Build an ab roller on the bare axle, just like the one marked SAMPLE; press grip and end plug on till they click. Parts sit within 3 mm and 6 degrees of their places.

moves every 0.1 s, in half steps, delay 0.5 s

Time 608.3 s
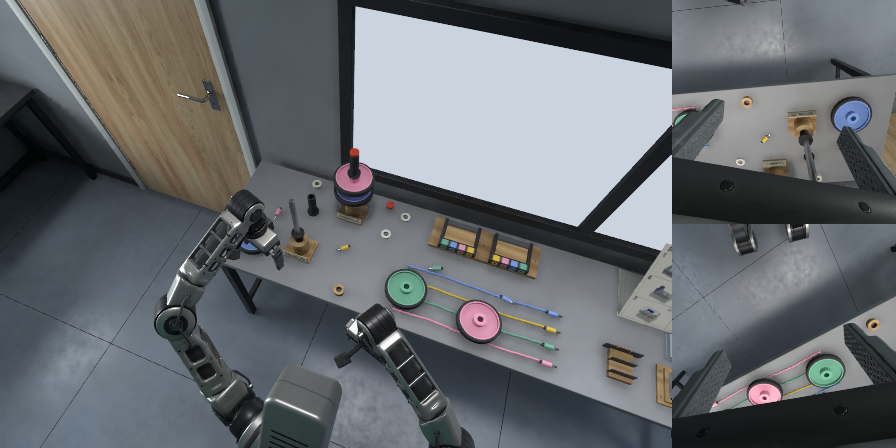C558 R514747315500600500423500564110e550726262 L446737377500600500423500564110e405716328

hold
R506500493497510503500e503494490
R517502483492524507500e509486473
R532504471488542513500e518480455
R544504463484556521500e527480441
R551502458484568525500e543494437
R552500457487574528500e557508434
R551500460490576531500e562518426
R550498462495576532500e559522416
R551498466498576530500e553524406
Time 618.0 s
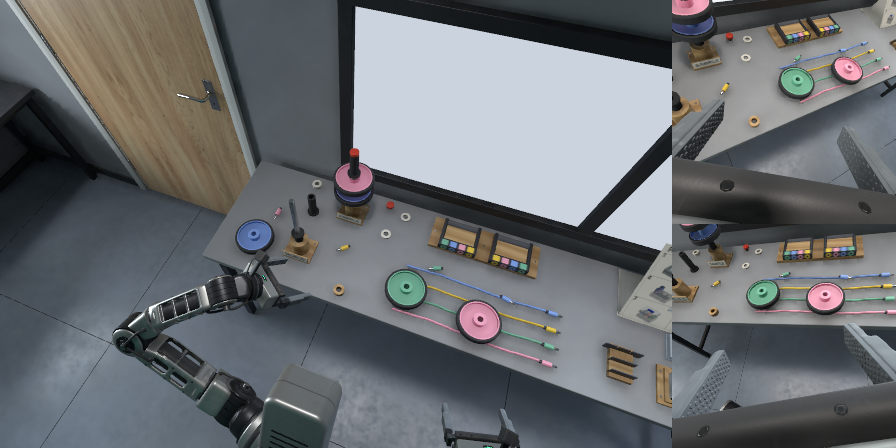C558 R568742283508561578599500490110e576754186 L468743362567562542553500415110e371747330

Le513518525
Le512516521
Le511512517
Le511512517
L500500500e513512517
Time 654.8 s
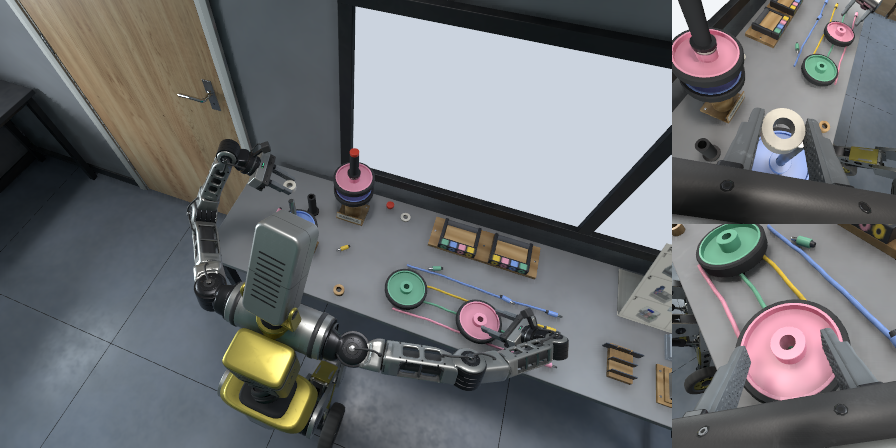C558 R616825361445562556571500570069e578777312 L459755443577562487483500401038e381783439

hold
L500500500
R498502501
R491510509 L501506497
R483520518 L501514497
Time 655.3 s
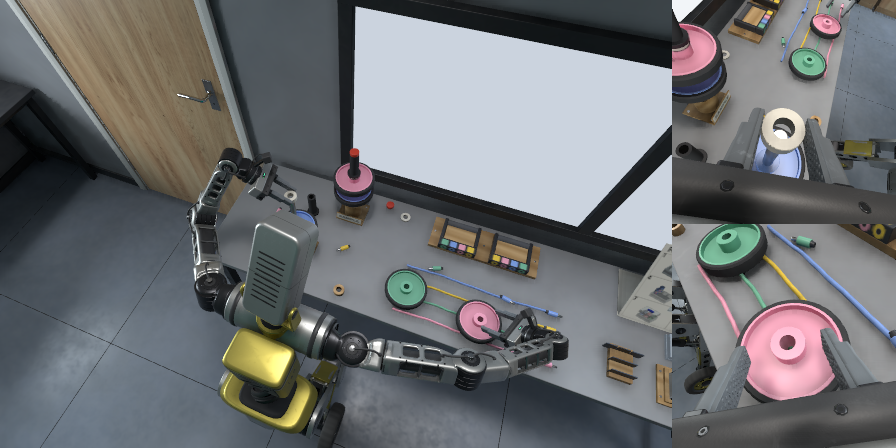C558 R616825361445562556571500570069e578777312 L459760439577562483479500402038e380787438

R476530522 L502516499
R477534521 L500516500
R487534514 L500522500
R494532506 L500534500
R498526501e501514506 L500554500e485542485
R498520501500500500460 L500570500
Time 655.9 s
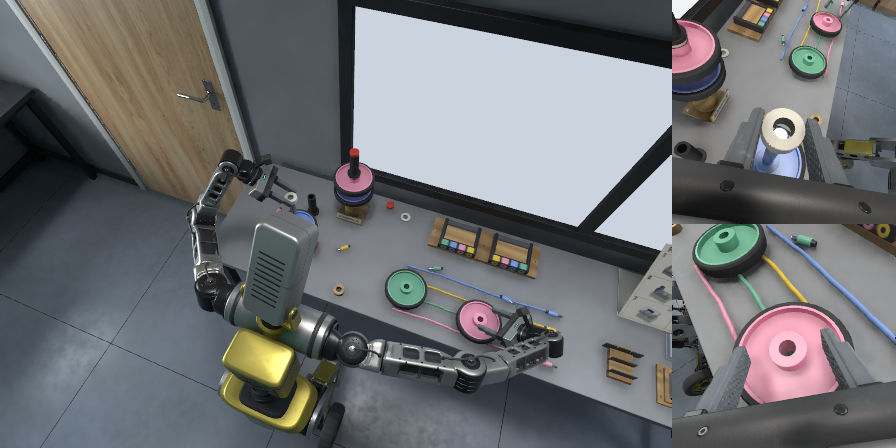C558 R613829364445562556571500570069e578778309 L459762439577562483479500402038e379789438

R500510500500500500460 L500582500
R501502502502500499460 L500584500
R500500500500500500490 L498582501
R500502500500500500490 L498576501
R500500500500500500490 L500560500
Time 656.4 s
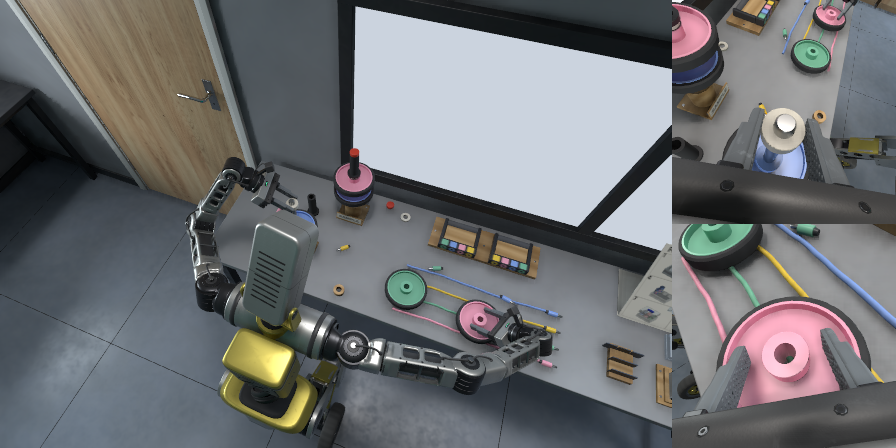C558 R611836366445562556571500570064e578779310 L459772438577562483479500402038e377794436

L500540500
L500526500
L500520500500500500524
R500488500 L500512500
R500476500
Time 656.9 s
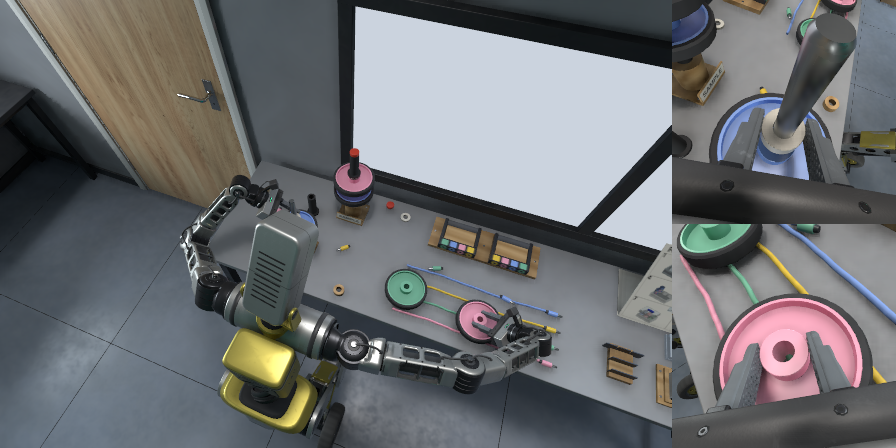C558 R611837366445561556571500570043e578780310 L459793439577561483479500402038e369807427

R500462500
R500454500
R500458500
R500468500
R500482500
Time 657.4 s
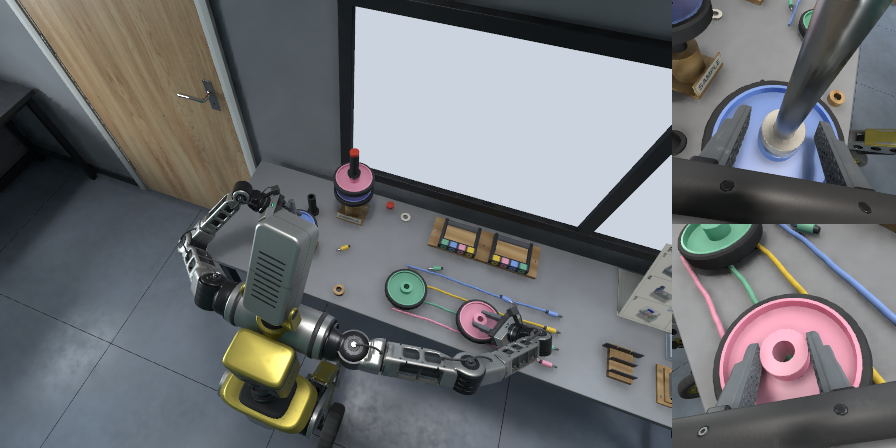C558 R611835366445562556571500570043e578780309 L460799439577561483479500402062e366811424

hold
hold
hold
R497480504 L483488502
R491460509 L465476507
